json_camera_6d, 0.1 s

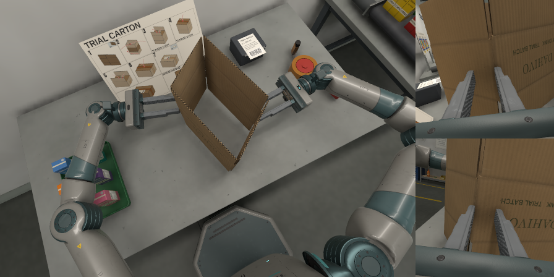R 165 -88 679, -87 48 -8, -48 -84 24, 36. L -109 -115 698, 99 -12 -1, 12 96 -24, 36. Base. Camera 807, -4 -30 -95
{"right": {"position": [0.165, -0.088, 0.679], "rotation": [-0.044, -0.249, -0.968, -0.485, -0.841, 0.238], "gripper": 0.036}, "left": {"position": [-0.109, -0.115, 0.698], "rotation": [-0.042, -0.240, -0.970, 0.117, 0.963, -0.243], "gripper": 0.036}, "base": [0.000, 0.000, 0.000]}

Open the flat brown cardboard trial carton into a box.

{"right": {"position": [0.152, -0.072, 0.694], "rotation": [-0.037, -0.300, -0.953, -0.324, -0.899, 0.295], "gripper": 0.036}, "left": {"position": [-0.093, -0.129, 0.721], "rotation": [-0.036, -0.293, -0.956, 0.184, 0.938, -0.294], "gripper": 0.036}, "base": [0.000, 0.000, 0.000]}
